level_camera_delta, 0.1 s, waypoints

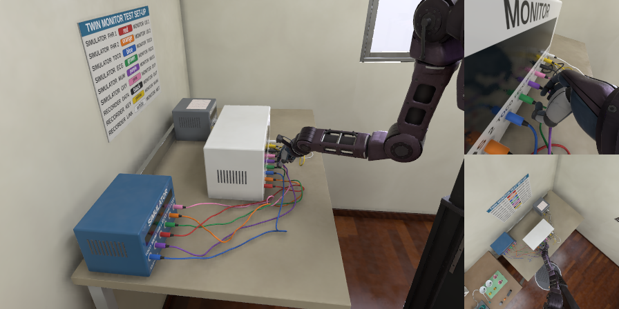R 140 606 979, -47 88 4, 16 4 99, 7, tips 15 26 91, 15 53 92, 6 37 62, -9 34 55, -18 33 50. Base. Camera 666, -2 49 87, 100 4 0

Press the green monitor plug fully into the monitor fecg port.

R496519500500500500499t500500500i500499500m500500500r500500500l501500500 B500500500
